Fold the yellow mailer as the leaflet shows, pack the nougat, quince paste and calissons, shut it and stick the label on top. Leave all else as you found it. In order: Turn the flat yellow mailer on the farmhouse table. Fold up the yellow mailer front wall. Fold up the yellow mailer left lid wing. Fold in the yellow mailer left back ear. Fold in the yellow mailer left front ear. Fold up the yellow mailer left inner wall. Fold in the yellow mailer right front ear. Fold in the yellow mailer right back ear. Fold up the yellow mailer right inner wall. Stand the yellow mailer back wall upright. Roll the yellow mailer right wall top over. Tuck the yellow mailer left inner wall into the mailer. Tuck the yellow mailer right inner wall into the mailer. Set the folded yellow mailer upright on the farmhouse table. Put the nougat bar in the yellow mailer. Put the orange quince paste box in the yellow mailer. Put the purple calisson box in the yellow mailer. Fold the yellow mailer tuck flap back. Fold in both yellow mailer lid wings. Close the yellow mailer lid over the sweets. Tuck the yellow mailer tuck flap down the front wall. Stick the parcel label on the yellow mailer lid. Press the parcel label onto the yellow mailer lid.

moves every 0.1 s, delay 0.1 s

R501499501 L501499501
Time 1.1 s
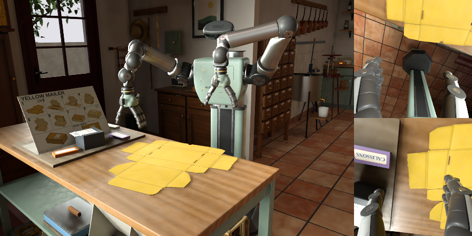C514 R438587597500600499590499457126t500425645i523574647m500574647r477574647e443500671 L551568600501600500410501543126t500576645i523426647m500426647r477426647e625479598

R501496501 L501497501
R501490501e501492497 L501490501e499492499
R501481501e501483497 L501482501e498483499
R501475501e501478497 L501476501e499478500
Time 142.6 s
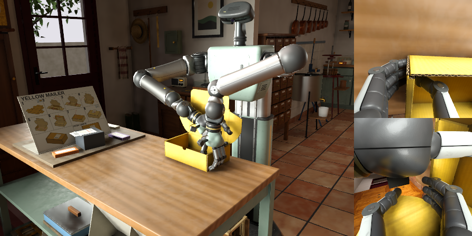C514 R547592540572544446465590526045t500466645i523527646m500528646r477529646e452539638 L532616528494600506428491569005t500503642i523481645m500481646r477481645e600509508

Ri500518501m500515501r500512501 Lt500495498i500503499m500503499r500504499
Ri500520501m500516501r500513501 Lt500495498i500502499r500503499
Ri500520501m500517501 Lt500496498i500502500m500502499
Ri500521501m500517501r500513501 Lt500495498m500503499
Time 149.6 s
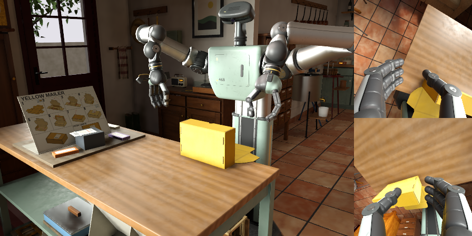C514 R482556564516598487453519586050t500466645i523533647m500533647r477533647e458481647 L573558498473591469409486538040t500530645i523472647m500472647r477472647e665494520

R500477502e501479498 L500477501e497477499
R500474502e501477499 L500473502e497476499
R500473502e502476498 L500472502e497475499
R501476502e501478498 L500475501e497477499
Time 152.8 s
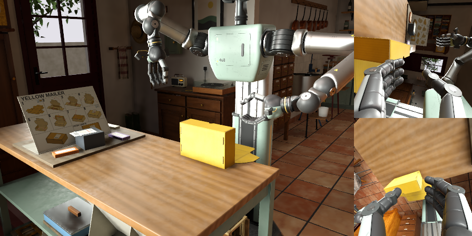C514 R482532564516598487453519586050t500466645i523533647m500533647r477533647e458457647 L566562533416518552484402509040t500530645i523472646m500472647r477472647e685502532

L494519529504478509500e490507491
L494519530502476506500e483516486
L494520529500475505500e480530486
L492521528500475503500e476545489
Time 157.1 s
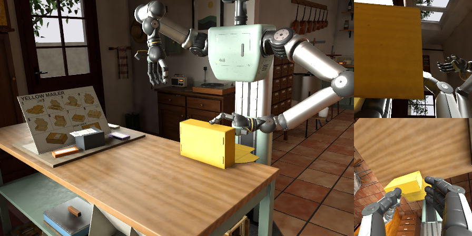C514 R482532564516598487453519586050t500466645i523533647m500533647r477533647e458457647 L537582551400500497500400500006t500513645i523489647m500490647r477489647e657535521

Lt500495500i500505500m500500499r500505500
L500499500t500499500i500501500m500503499r500501500
L497497497502500498500t500494497i500503498m500506498r500503498
L494496494505500495500t500489494i500507496m500509497r500505497
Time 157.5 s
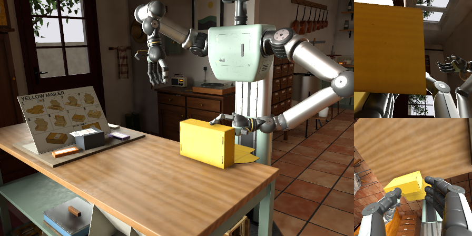C514 R482532564516598487453519586050t500466645i523533647m500533647r477533647e458457647 L537582551400500497500400500001t500510645i523492648m500492647r477492647e657535521

L491494491507500494500t500485492i500509496m500510496r500508496
L490494489508500493500i500507497
L488494487510500491500m500510496r500510496
L486495486511501490500
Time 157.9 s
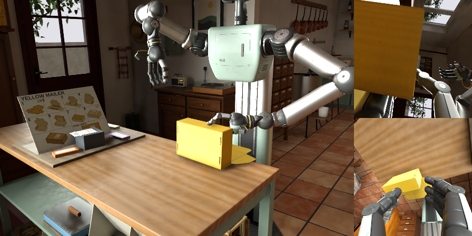C514 R482532564516598487453519586050t500466645i523533647m500533647r477533647e458457647 L533581547400509497491401491000t500509644i523494646m500493647r477492647e658530519

L484496484512501489500e494479489
L483497483513500489500
L482498481514500488500
L482501481514500487500
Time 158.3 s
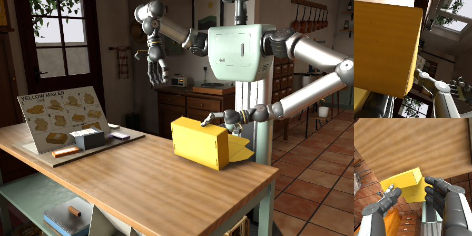C514 R482532564516598487453519586050t500466645i523533647m500533647r477533647e458457647 L526580540403525501476407474000t500509644i523494646m500494647r477492647e656522515

L486503484511500489500
L489502488509500491500
L491502490508500492500
L491502491508500493500
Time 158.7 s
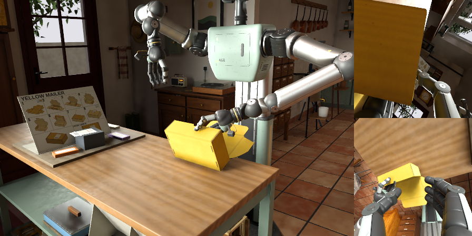C514 R481532564516598487453519586050t500466645i523533647m500533647r477533647e458457647 L520581533409541506461418459000t500509644i523495646m500494647r477492647e651517512

L491504491508500493500
L490505491508500493500i500504498r500511495
L490506491509500493500
L491506491508500493500
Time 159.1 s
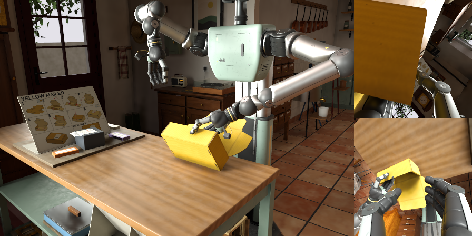C514 R482532564516598487453519586050t500466645i523533647m500533647r477533647e458457647 L515583528414549511452428450000t500509644i523495646m500494647r477492647e646514509

L491506491508500493500e482495494
L492507492508500493500e480495494
L492507493507501493500
L491508492508500493500
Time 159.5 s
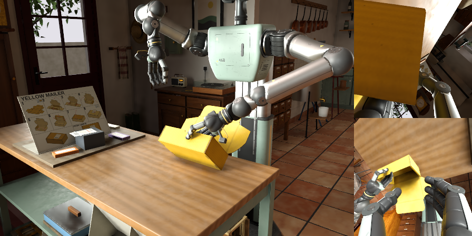C514 R482532564516598487453519586050t500466645i523533647m500533647r477533647e458457647 L511587524420557518445440441000t500509644i523494646m500494647r477493647e638512507

L489512489511500491500
L487516486513500488500
L486518486513500488500
L488518488513500489500
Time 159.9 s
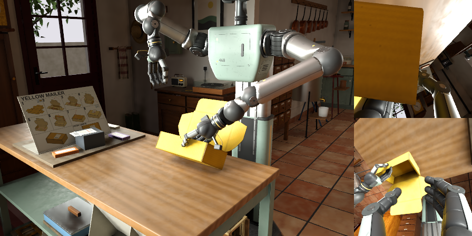C514 R482532564516598487453519586050t500466645i523533647m500533647r477533647e458457647 L507593519429564527437459434000t500509644i523494646m500494647r477493646e627512505

L491518490512500489500
L492517492511500490500
L494516494509500491500
L495515495508500492500
